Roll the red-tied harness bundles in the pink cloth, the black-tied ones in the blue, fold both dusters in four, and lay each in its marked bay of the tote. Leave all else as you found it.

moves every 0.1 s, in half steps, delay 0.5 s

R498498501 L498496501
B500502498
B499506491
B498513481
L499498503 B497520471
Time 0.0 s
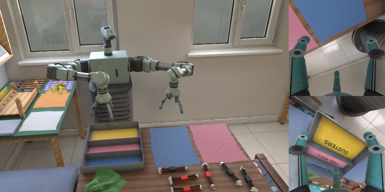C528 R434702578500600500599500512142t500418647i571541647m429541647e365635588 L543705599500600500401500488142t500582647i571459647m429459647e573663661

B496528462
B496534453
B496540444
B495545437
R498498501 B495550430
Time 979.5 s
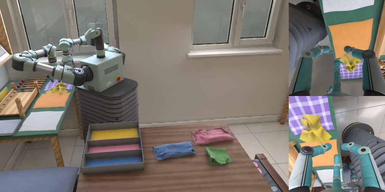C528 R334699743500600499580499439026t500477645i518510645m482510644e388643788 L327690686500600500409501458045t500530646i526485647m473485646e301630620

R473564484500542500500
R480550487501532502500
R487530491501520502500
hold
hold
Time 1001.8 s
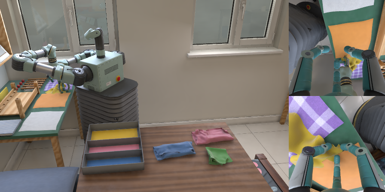C528 R319739736499600500543500410030t500475647i515509647m477514647e377672778 L327690686500600501409501458045t500530646i526485647m473485646e301630620

Ri494497499
Ri495497500
Ri496497500
Rt500501500i499499500
Rt500510496i489493491m513492494
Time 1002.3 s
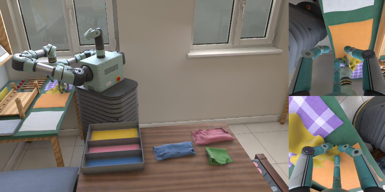C528 R319739737499600500543500410024t500475647i507504647m477514647e377672778 L327690686500600501409501458045t500530646i526485647m473485646e301630621

Rt500519492i479488482m525486487
Rt500524488i474485475m531482481
Ri482489483m522487486
Rt500512494i492495494m514490491
Ri499500504
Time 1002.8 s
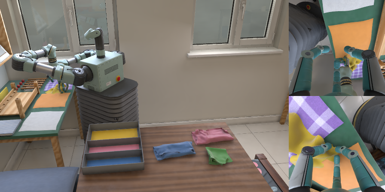C528 R319739737499600500543500410020t500476647i502501647m477514647e377672778 L327690686500600501409501458045t500530646i526485647m473485646e301630621

Rt500509496
Rt500513495i500500502m510489493
Rt500515494i499499499m511488493
Rt500517492m513486491
Rt500518491m511485491
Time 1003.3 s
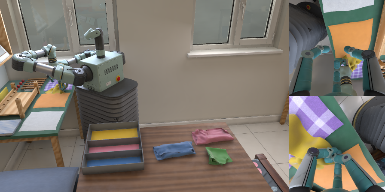C528 R320740737500600500543500410008t500495639i477487625m502504636e377672778 L327690686501600501409501458045t500530646i526485647m473485646e301630620

Rt500515492i500501500m505488496
hold
Rt500512493
R504496500t500512492m502490496
R507492500
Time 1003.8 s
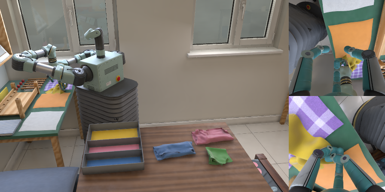C528 R320740737500600500543500410013t500501640i477485627m514501631e377672778 L327690686500600501409501458045t500530646i526485647m473485646e301630620

R510488501m502489495
R515482502
R518478503t500512491i501502502
R521474503
R518476503
R517480501
R513484501i501502502
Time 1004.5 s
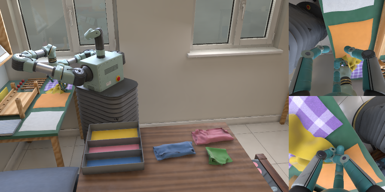C528 R321739737500600500543500410016t500504641i477485626m517500633e377672778 L327690686501600501409501458045t500530646i526485647m473485646e301630620

Rt500490505i527517520m477503514
hold
Ri526517520
hold
hold
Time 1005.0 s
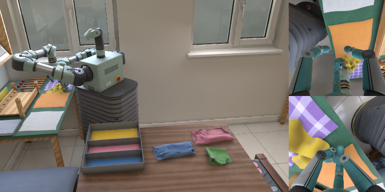C528 R323735737500600500543500410016t500504641i476485626m517500633e379669781 L327690686500600501409501458045t500530646i526485647m473485646e301630620

hold
Rt500502499i514507509
Rt500504498i512505508m502495498
Rt500505497i511504507m503494497
hold
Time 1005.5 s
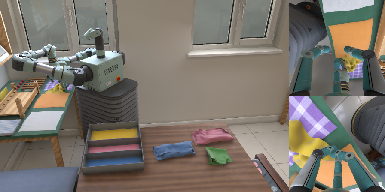C528 R324734737500600500543500410002t500493647i488495637m495506647e379669781 L327690686500600501409501458045t500530646i526485647m473485646e301630620

R502496499t500497499i519509509m496499499
R502494499t500483500i529515510m483506500
R502490496t500474500i540521510m477510500
R502486496t500480500i532518508m478509500
R504484495t500486499i521512502m486507500
R504484495
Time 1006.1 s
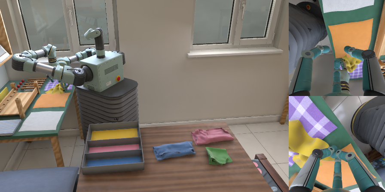C528 R324734737500600500543500410004t500491647i490496636m494508646e379669781 L327690686500600501409501458045t500530646i526485647m473485646e301630620

R504484495
R504484495i502501500
R502484496
R502484496
R502484496
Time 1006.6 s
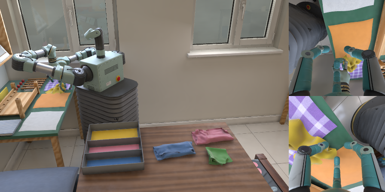C528 R324732737500600500543500410054t500465646i530518647m470518647e379667781 L327690686500600501409501458045t500530646i526485647m473485646e301630620

R502484496
R503486498
R503488498
hold
hold
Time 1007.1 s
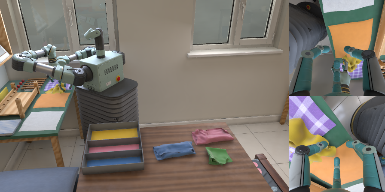C528 R324730736500600500543500410055t500464646i531518647m469518647e378666780 L327690686501600501409501458045t500530646i526485647m473485646e301630620

hold
hold
R493494497
R484490494
R469484489
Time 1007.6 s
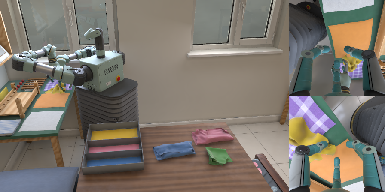C528 R324728735500600500543500410055t500464646i531518647m469518647e378665780 L327690686500600501409501458045t500530646i526485647m473485646e301630620

R459478484
R459478484
R465480487
R479486492
R491492497
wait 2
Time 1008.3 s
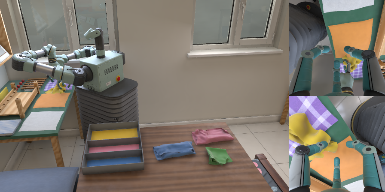C528 R319726734500600500543500410055t500464646i531518647m469518647e374663776 L327690686500600500409501458045t500530646i526485647m473485646e301630620

R503508505t500503501i498498500m502498500
R505518511t500504499i494496498m506496498
R505532518t500502500i498499500m502499500
R503542524t500506499i492496498m508496498
R502546522t500499501i501501501m499501501
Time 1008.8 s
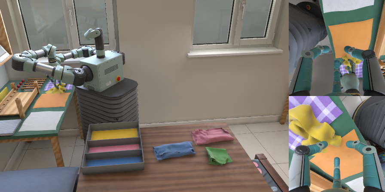C528 R315724732500600500543500410055t500464646i531518647m469518647e372662773 L327690686500600500409501458045t500530646i526485647m473485646e301630621

R504544517
R504542509
R502536503t500499500
R503532501e503534498
R503524501
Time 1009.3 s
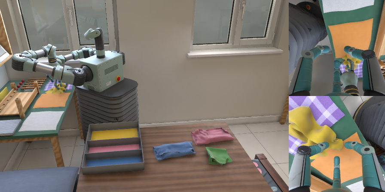C528 R315732736500600500543500410044t500469646i526515646m474515646e374666775 L327690686500600500409501458045t500530646i526485647m473485646e301630621

R503516501
hold
Rm499500500
hold
Rm498500500
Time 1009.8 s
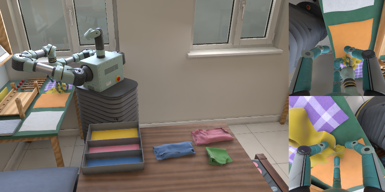C528 R315738736500600500543500410049t500467647i528516647m472516646e374671775 L327691686500600501409501458045t500530646i526485647m473485646e301630620

hold
Rm498500501
hold
Rt500505500i496497500m503498501
hold
Rt500505500i495497500m504497500
Rt500505500i495497500m505497500
Rt500505500i495498500m505497500
Rt500505500i495497500m505497500
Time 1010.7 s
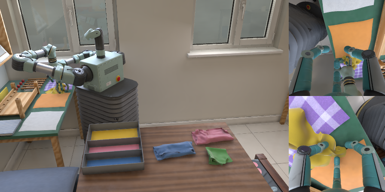C528 R315739736500600500543500410046t500469647i527515647m473516647e374672775 L327690686500600501409501458045t500530646i526485647m473485646e301630620

Rt500505500i495497500m503498499
Rt500505500i495497500m501499499
Rt500505500i495497500
Rt500505500i495497500
Rt500505500i495497500m500499500
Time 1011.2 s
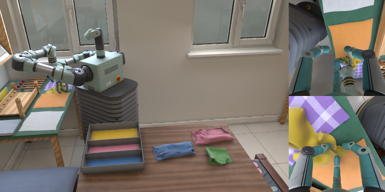C528 R315739736500600500543500410035t500476647i520512647m475515647e374672775 L327690686500600501409501458045t500530646i526485647m473485646e301630620

Rt500505500i495497500
Rt500505500i495497500
R503500501t500505500i494497499
Rt500505500i494497499
Rt500505500i494497499
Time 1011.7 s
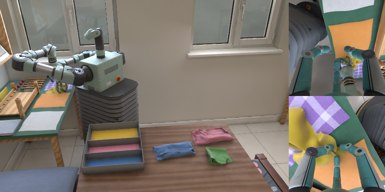C528 R315739736500600500543500410024t500484647i514508647m475515647e374672775 L327690686500600501409501458045t500530646i526485647m473485646e301630621

Rt500506500
Rt500507499i494496499
Rt500507496i491494494m508495497
Rt500517490i478486485m520488491
Rt500525483i469481473m529483483
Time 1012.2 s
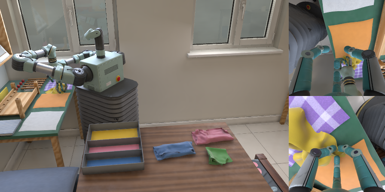C528 R315739736500600500543500410017t500490648i508505648m475515647e374672775 L327690686500600501409501458045t500530646i526485647m473485646e301630621

Rt500526483i468480473m525486485
Rm519490489
Ri470480473m517491490
hold
hold
R506498498
